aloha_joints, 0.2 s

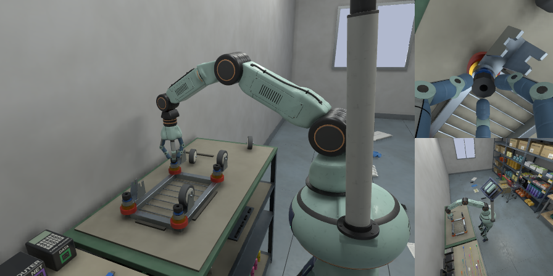R joints 12 51 64 1 60 163, 618 -138 110, -1 0 -100, -100 -7 1, 31, tips 0 -23 146, 19 13 146, -22 11 146. Torso joints 301. Base. Camera 15 852 607, 38 -86 -34, -92 -39 -4
[0.215, 0.884, 1.117, 0.020, 1.043, 2.848, 0.22, 0.000, -0.023, 0.146, 0.019, 0.013, 0.146, -0.022, 0.011, 0.146, 0.301, 0.000, 0.000, 0.000]

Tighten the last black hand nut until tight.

[0.214, 0.879, 1.120, 0.018, 1.042, 2.422, 0.24, 0.000, -0.025, 0.146, 0.021, 0.014, 0.146, -0.022, 0.011, 0.146, 0.301, 0.000, 0.000, 0.000]
